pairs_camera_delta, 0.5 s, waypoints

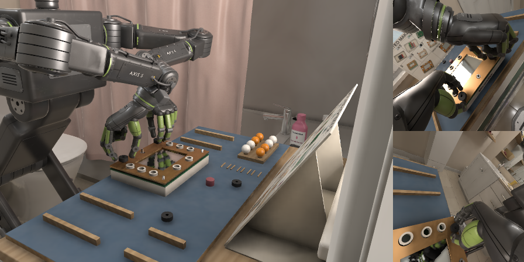R -189 59 848, -3 94 34, -96 7 -27, 28, tips 15 26 124, 23 68 126, 6 69 126, -10 40 66, -21 39 60. L -115 14 972, -3 94 34, -63 -28 72, 27, tips 15 -26 124, 23 -68 126, 6 -68 125, -10 -40 66, -22 -39 59. Base. Camera 423, 3 -94 -34

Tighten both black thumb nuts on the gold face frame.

R: position x=+0 y=+5 z=+2 rotation rx=+0.6 ry=-15.2 rz=-5.4 grip=-1 thumb thumb_x=+1 thumb_y=+0 thumb_z=+0 index index_x=+1 index_y=+0 index_z=+0 middle middle_x=+0 middle_y=+1 middle_z=+0 ring ring_x=+0 ring_y=+0 ring_z=-1 little little_x=+0 little_y=+0 little_z=+0 | L: position x=-1 y=+5 z=+1 rotation rx=+0.9 ry=-15.9 rz=-5.9 grip=+1 thumb thumb_x=+0 thumb_y=+0 thumb_z=+0 index index_x=+0 index_y=+0 index_z=+0 middle middle_x=+0 middle_y=+0 middle_z=+0 ring ring_x=+0 ring_y=+1 ring_z=+0 little little_x=+0 little_y=+0 little_z=+0 | base forward=+0 left=+0 turn_left=+0.0
